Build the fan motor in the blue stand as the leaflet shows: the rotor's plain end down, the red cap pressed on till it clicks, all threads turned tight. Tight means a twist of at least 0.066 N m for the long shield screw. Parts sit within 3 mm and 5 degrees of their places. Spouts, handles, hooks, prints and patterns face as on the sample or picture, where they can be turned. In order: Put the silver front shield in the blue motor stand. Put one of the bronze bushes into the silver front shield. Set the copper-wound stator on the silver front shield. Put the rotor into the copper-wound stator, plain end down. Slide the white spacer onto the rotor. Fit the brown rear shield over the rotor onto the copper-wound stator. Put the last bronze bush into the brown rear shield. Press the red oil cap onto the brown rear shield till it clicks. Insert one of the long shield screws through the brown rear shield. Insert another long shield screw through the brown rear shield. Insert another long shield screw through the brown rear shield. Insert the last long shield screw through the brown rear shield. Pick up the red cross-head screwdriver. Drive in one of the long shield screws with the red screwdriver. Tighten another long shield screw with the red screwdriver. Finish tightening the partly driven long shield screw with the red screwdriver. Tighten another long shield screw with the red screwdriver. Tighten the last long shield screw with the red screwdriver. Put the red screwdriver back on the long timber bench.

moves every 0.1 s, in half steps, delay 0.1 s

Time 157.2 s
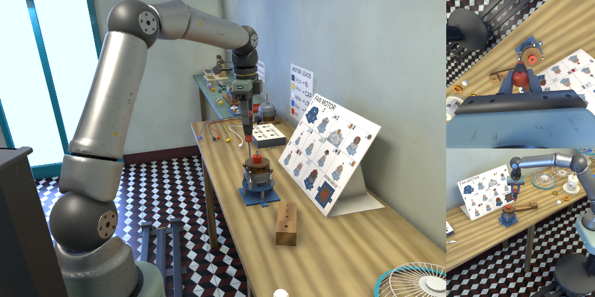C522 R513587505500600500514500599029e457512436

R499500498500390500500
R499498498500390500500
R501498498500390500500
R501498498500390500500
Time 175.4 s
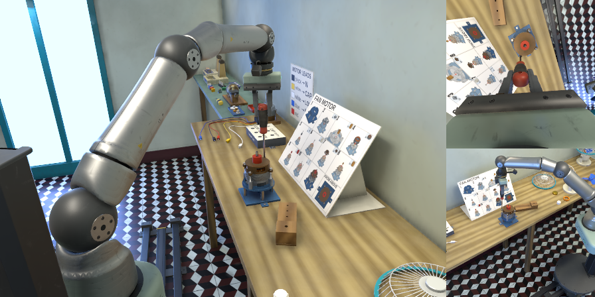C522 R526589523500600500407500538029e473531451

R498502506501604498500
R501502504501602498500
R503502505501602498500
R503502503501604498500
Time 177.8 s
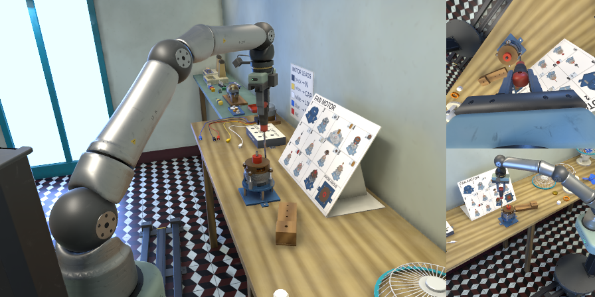C522 R527587525500600500529500596029e469533455

R498498499500390500500
R501498498499390502500
R499498498499390502500
R501500498500392500500
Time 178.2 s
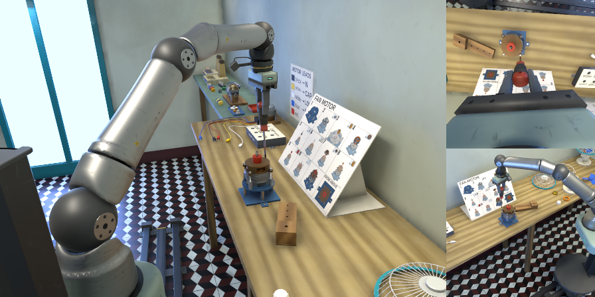C522 R527587524500600500449500586029e472532453

R499498498502392501500
R501498498500390500500
R501498498500390500500
R500500500500390500500
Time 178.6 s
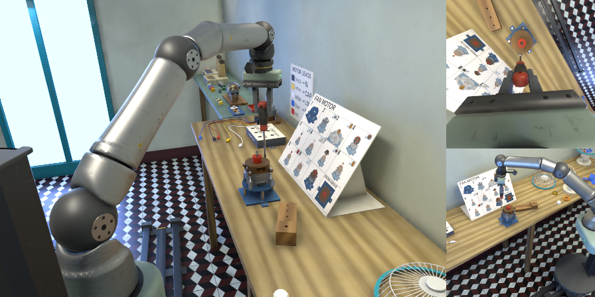C522 R527587524500600500402500520029e474531451

R501498498500390500500
R501498498500390500500
R502498499500390500500
R502500499500390500500
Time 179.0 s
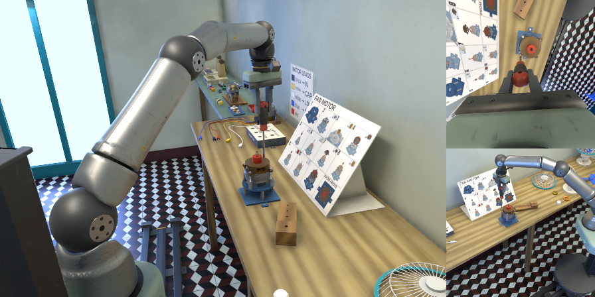C522 R527586524500600500420500440029e477531449

R502500501500390500500
R500498500502398501500
R500498500502438501500
R500498500500480500500
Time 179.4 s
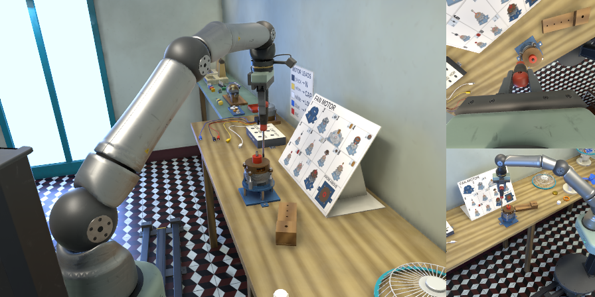C522 R527586524500600500475500403029e479531447

R499500502
R500500500500500500500
hold
hold
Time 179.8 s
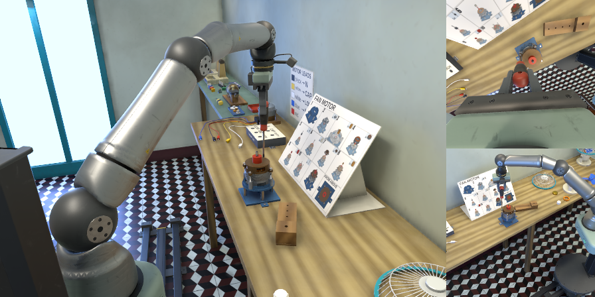C522 R527586524500600500477500403029e479532447

R504504499
R507508498
R506512500
R502512501500508500500
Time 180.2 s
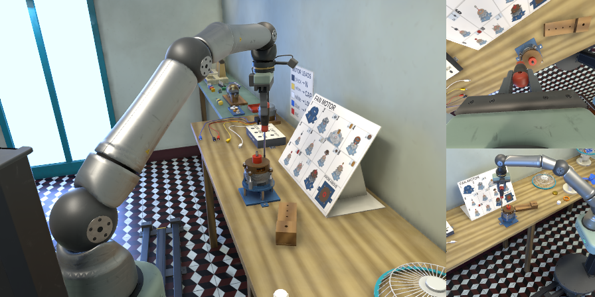C522 R528588524500600500477500403029e480532447

R499508498500542500500
R497502497500570500500
R498502499500552500500
hold
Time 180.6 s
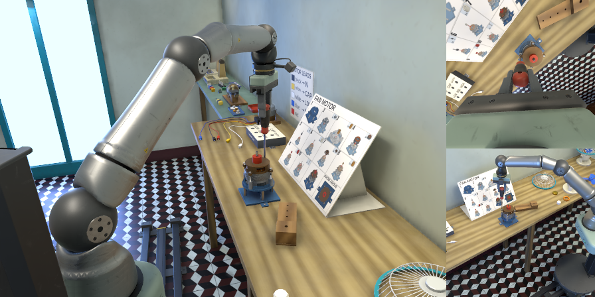C522 R528589523500600500444500417029e479531447

R500502500500502500500
hold
R500502500500506500500
R500502500500538500500
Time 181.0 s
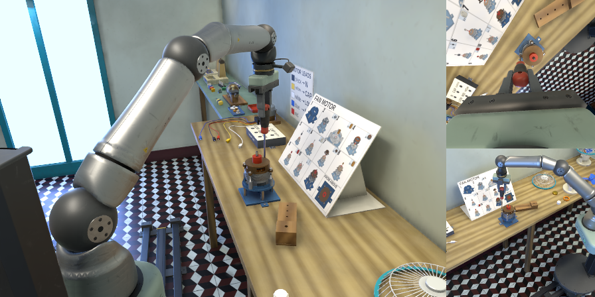C522 R528589523500600500442500419029e478531447

R498502501500574500500
R496502501500590500500
R496502501500592500500
R495502503500592500500
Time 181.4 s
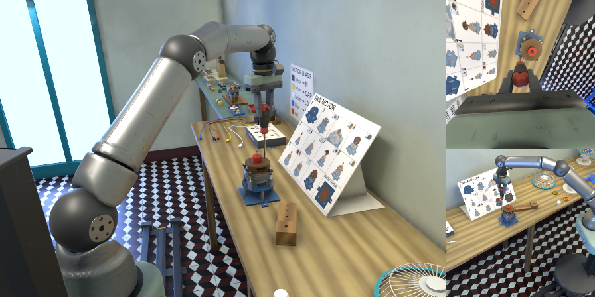C522 R527589523500600500405500468029e476530449

R497502503500594500500
R497502503500594500500
R497502503501592498500
R499502504501592498500
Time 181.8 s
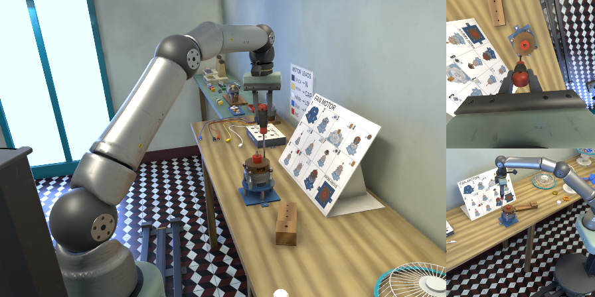C522 R526589524500600499407500537029e473531451

R501502504502594499500
R501502504502594501500
R500502506501592498500
R502502507501592498500
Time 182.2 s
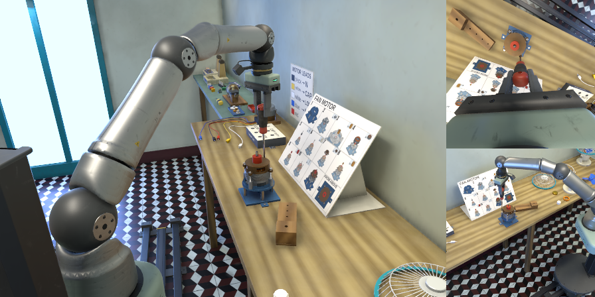C522 R526589524500600499454500589029e471531453

R503502505501594498500
R503502503501594498500
R503502503501592498500
R505504503501592498500
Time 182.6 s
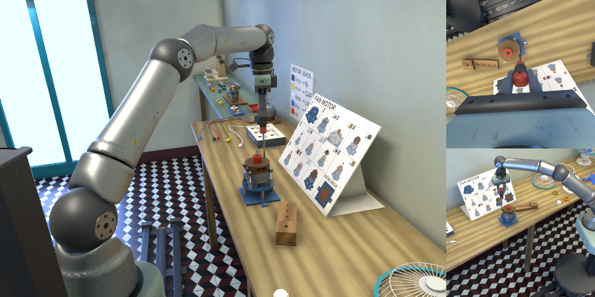C522 R526589525499600500522500597029e469533456

R506504502501594498500
R504504501499594498500
R504504501499592498500
R504504499499592498500
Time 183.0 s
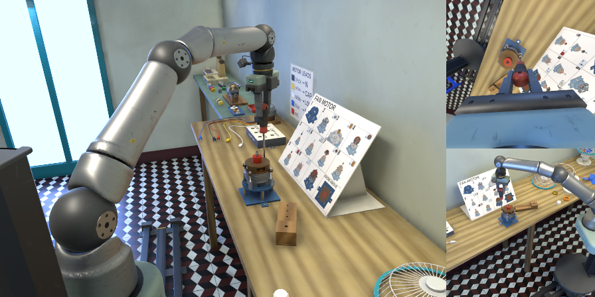C522 R527589525499600500580501559029e468534457

R504504499499592498500
R503504497498592499500
R503502497498584499500
R501498498498538499500
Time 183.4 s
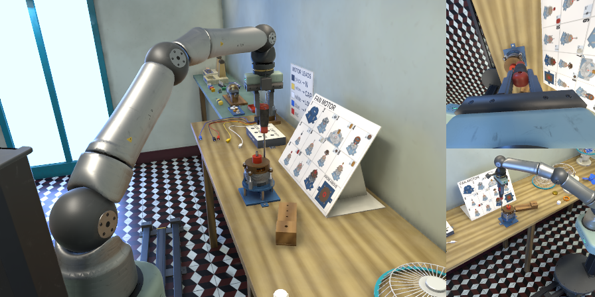C522 R528589525499600501600501496029e466535459

R500492500498484499500
R500490500498436499500
R498494499500404500500
R498498501500392500500
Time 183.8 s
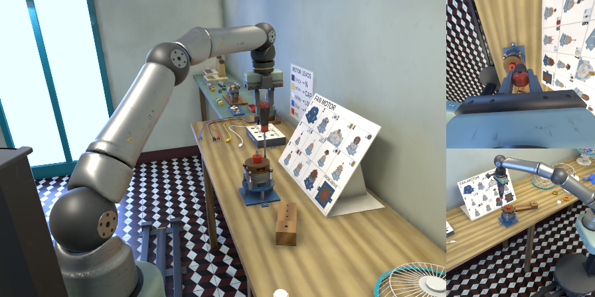C522 R527588525500600500594500535029e467534458

R498498499500392500500
R498498499500390500500
R498498499500390500500
R499498498500390500500
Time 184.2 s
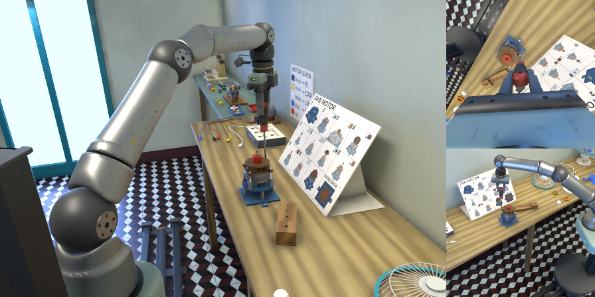C522 R527587525500600500537500593029e469533456

R498498499500390500500
R498498499500392500500
R499498498500392500500
R499498496499390502500
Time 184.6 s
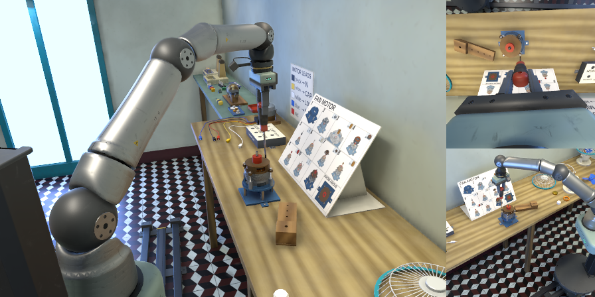C522 R527587525500600500456500590029e471532453

R499498498499390502500
R501500498500390500500
R501498498500390500500
R501498498500390500500
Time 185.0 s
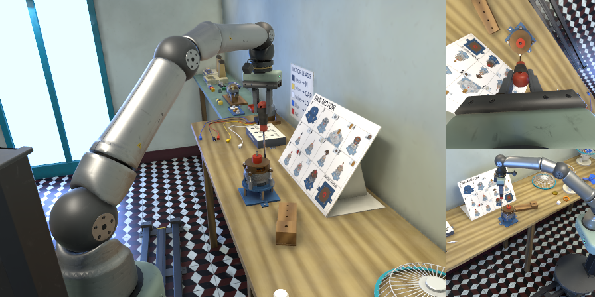C522 R527587524500600500404500527029e474531451

R502500499500392500500
R502498499500392500500
R501498498502390501500
R502500499502390501500
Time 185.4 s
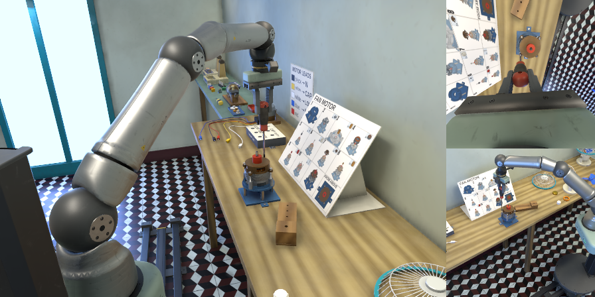C522 R527587524500600500415500447029e477531449

R502498499500390500500
R502498501500390500500
R501498502500398500500
R502498501500438500500
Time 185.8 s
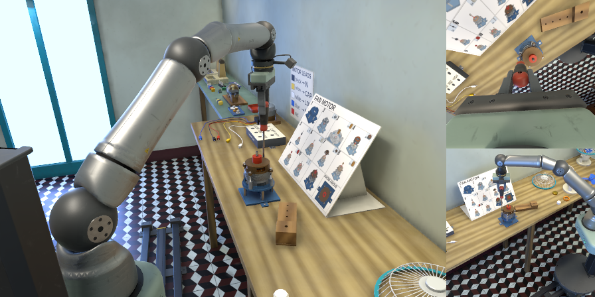C522 R527586524500600500480500402029e480532447

R500500500500478500500
hold
hold
R504504501
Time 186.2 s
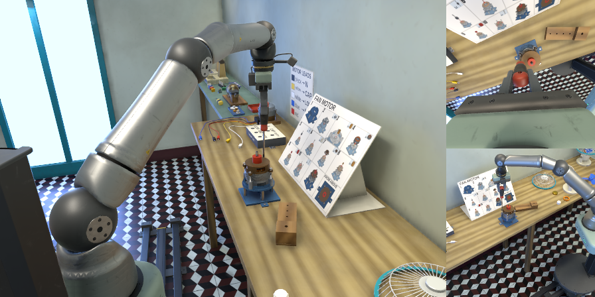C522 R527586524500600500490500401029e480532447

R506508502
R504512499500502500500
R501512498500504500500
hold
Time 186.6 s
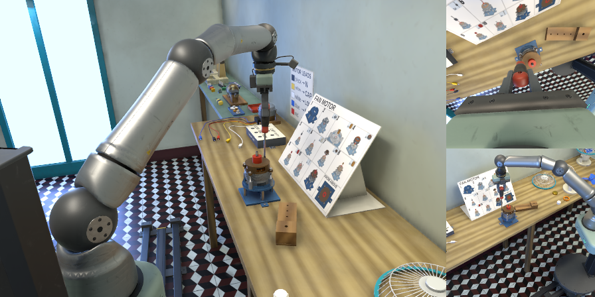C522 R528589524500600500488500401029e480533447

R500502500
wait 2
R498502499500542500500
R499502498500584500500
R496502499500600500500
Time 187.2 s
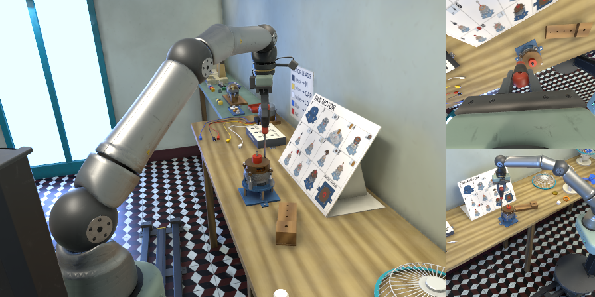C522 R528589524500600500467500406029e479532447

R496502501500600500500
R496502501500600500500
R496502501500600500500
R495502503500600500500
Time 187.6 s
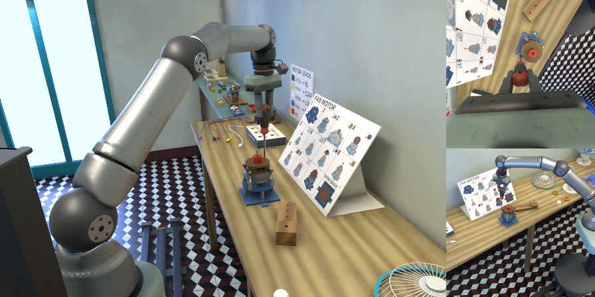C522 R527589523500600500411500455029e476531449

R497502503500600500500
R497502503502602501500
R497502503502600499500
R498502506501600498500
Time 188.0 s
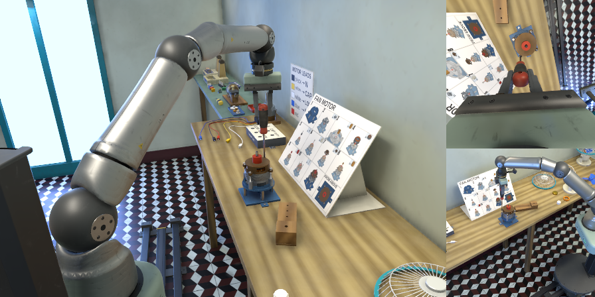C522 R526589523500600500405500530029e473531451

R500502506500600500500
R503502505502600499500
R501502504502600499500
R503502505501602498500
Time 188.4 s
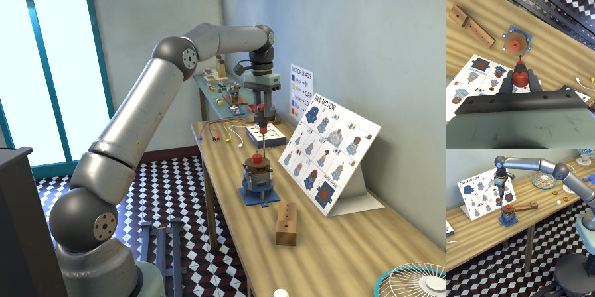C522 R526589524499600499451500587029e471532454

R503502505501600498500
R503504503501600498500
R505504503501600498500
R505504503501602498500
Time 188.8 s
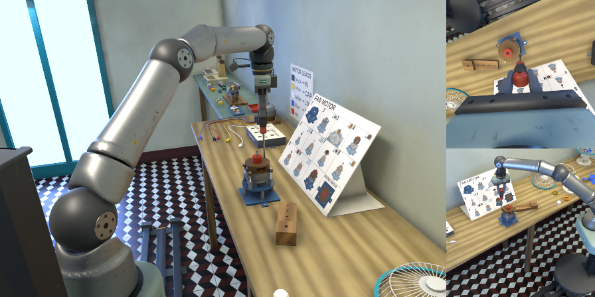C522 R526589525499600500526500597029e469533456

R504504501499600498500
R504504501499600498500
R504504499499600498500
R504504499499600498500
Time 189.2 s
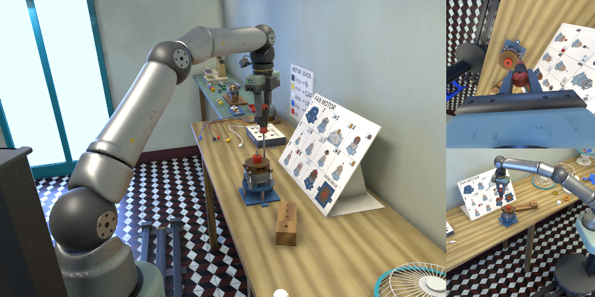C522 R527589525499600500586501552029e467534458

R503502497498592499500
R502498499498542499500
R501492498498484499500
R498490499498436499500
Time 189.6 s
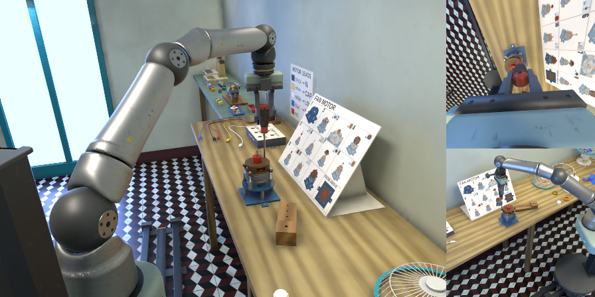C522 R527589525500600500600500509029e467535459

R498494499500404500500
R498498499502392501500
R498498499502392501500
R498498499500392500500
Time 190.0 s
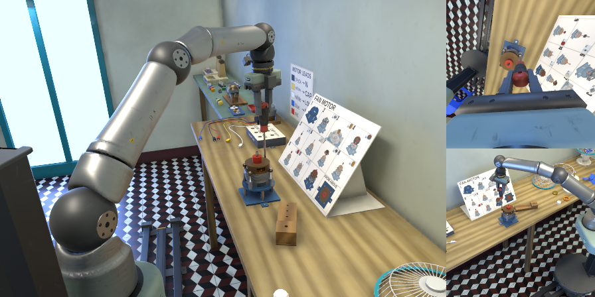C522 R527588525500600500570500572029e468533457

R498498499500390500500
R498498499500390500500
R499498498500390500500
R501498498500392500500
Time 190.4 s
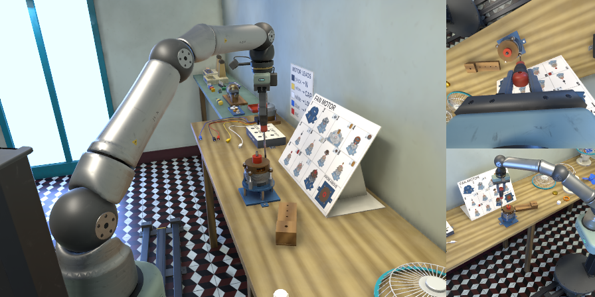C522 R527587525500600500494500600029e470532454

R501498498500390500500
R499498498500390500500
R499498498500392500500
R501500498500390500500
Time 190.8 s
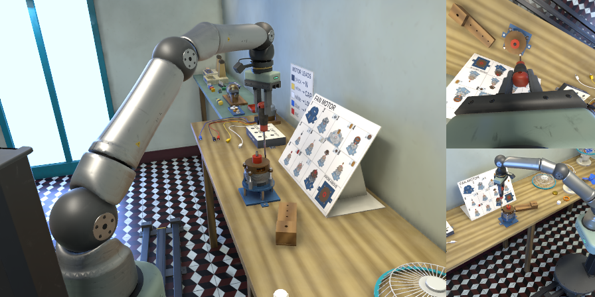C522 R527587524500600500422500562029e473531452

R501500498500390500500
R502498499500392500500
R502498499500390500500
R502500499500390500500
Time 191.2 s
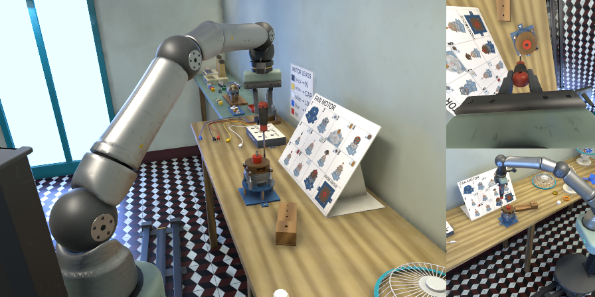C522 R527587524500600500401500484029e476531450

R501498498500390500500
R502498501500390500500
R502498501500390500500
R502500501500390500500
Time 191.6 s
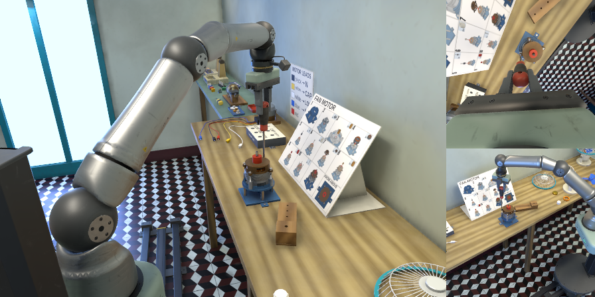C522 R527587524500600500446500416029e479532448

R502498501500398500500
R502498501500438500500
R500498500502478501500
hold
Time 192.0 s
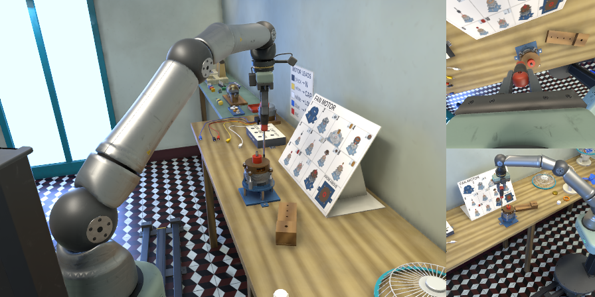C522 R528587524500600500502500400029e480532447

R500500500
hold
hold
R502502499
R504508499
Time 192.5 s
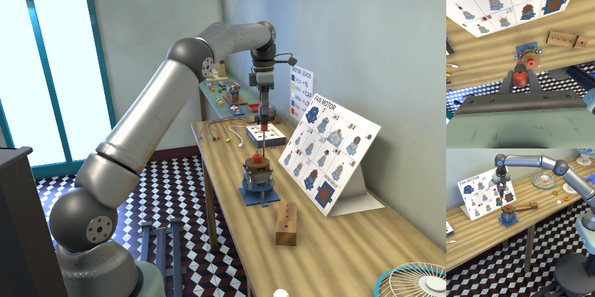C522 R528587524500600501503501400029e481532447

R504512499498502499500
R500512500498510499500
R498506499500542500500
R499502498500568500500
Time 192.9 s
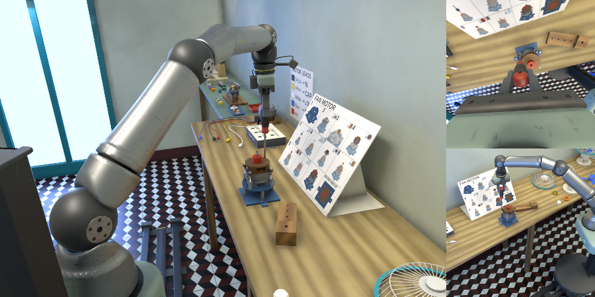C522 R528589524500600500495500400029e480532447

R499502498500550500500
R498502499500518500500
hold
hold
